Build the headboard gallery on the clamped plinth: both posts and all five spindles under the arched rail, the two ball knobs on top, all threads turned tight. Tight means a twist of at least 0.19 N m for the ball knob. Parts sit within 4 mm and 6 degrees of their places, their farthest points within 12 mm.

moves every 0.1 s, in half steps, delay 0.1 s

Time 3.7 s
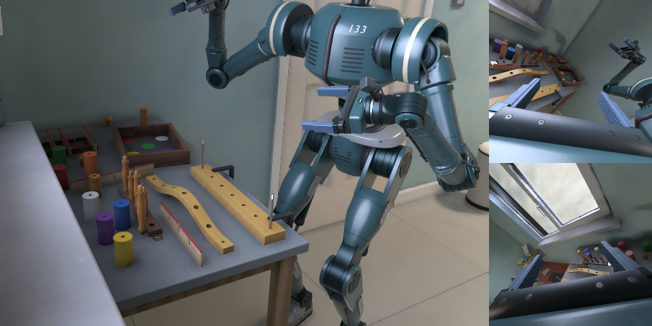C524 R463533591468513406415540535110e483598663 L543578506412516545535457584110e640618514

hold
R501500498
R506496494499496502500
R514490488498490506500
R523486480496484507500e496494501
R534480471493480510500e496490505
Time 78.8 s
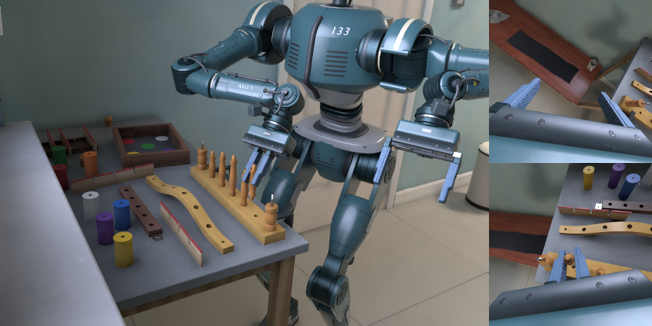C524 R510620486461577449421500561015e468575555 L584596441466576445415500553110e673549497

R508536501
R503516499
hold
hold
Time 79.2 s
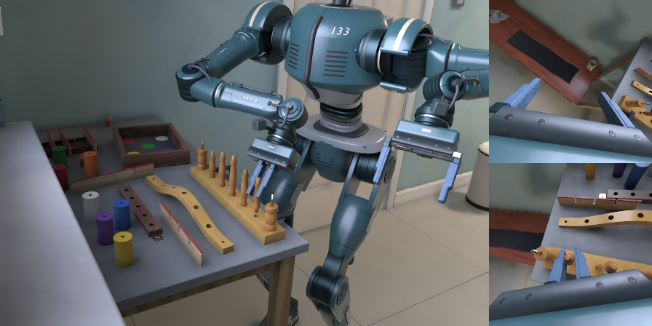C524 R512626486461577449421500561015e471579554 L584596441466576445415500553110e673549497

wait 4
R498506499
R498512499
R500514500503500499500
R500514500
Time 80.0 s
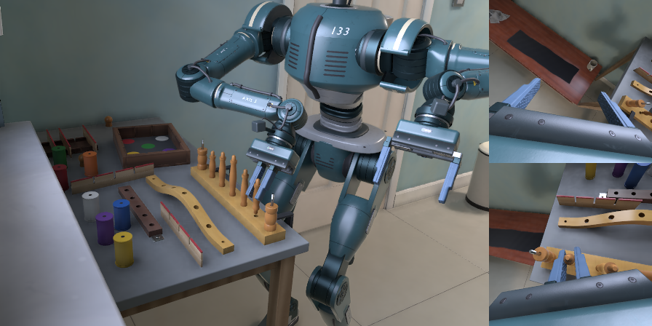C524 R512627486460577449421500561015e471579554 L584596441466576445415500553110e673549497

R500516500500500500500
R500520500
R500522500
R500524500
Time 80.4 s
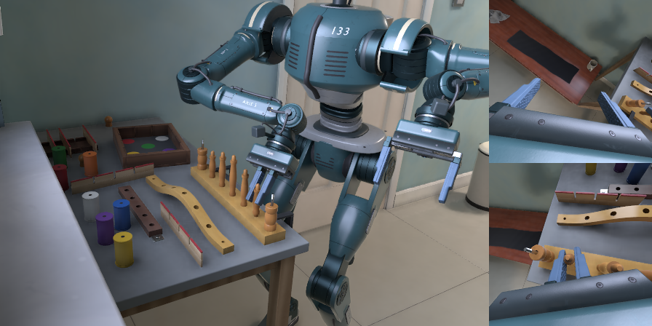C524 R512631486461577450421500561015e472581555 L584596441466576445415500553110e673549497

R498524499
R498526499
R497528501
hold
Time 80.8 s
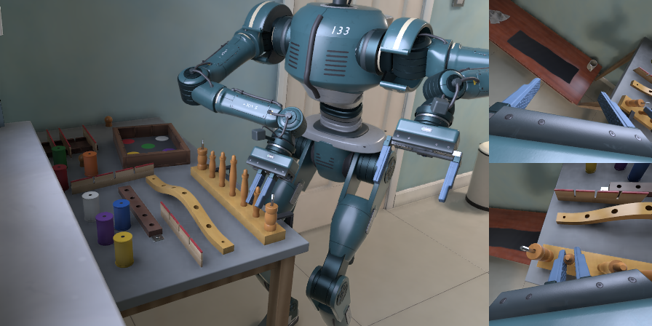C524 R512632486460577449421500561015e472582555 L584596442466576445415500553110e672548497

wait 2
R498522499
R498516499
R498508499
R498502499503500499514
hold
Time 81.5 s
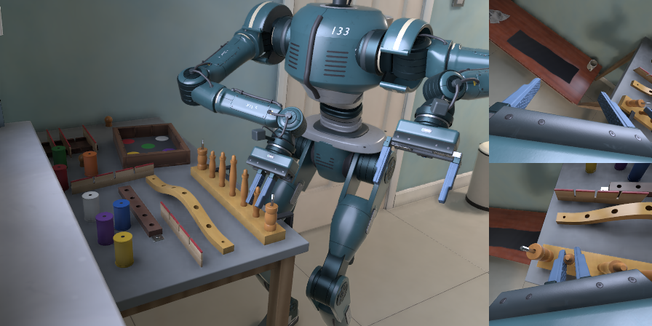C524 R512632486461577449421500561015e472582555 L584596441466576445415500553110e673549497

R498498499
hold
R500496500
R503488503
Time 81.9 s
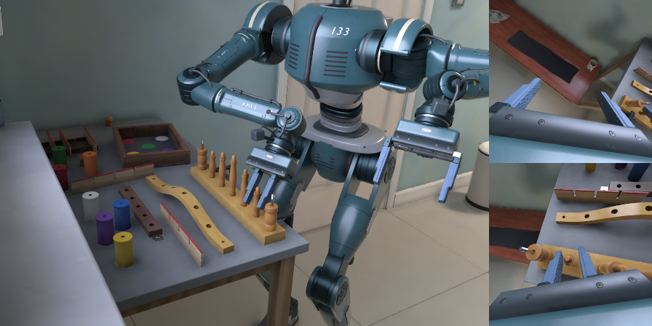C524 R512632486461577450421499561029e472581555 L584596441466576445415500553110e673549497

R504472506
R505446508
R502426511498502499514
R488430515497508497500
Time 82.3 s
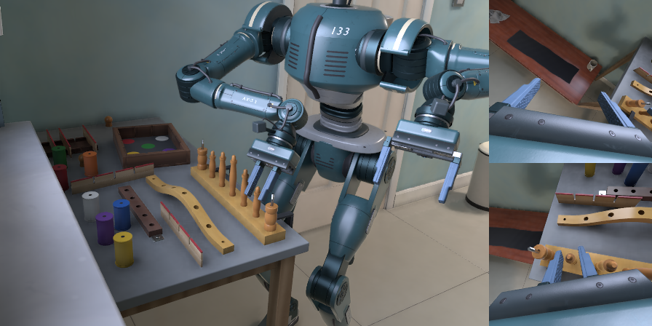C524 R513625487461577450421499561029e471579554 L584596441466576445415500553110e673549497

R471446514495518492500
R463472511491532486500
R465494512488544480500
R464504514487548478500
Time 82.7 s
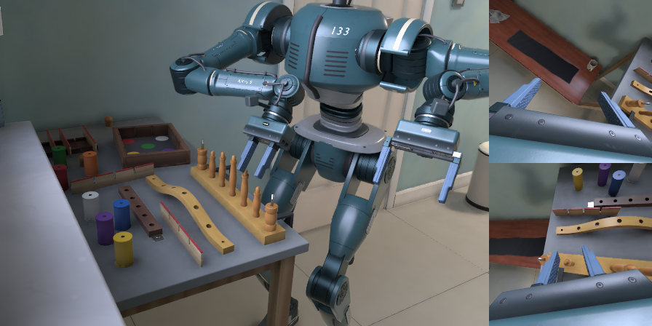C524 R508613490459578452430507571043e467575556 L584596441466576445415500553110e673549497

R463506513485548477500
R462506515485548477500
R462506515485548477500
R464506514486548475500
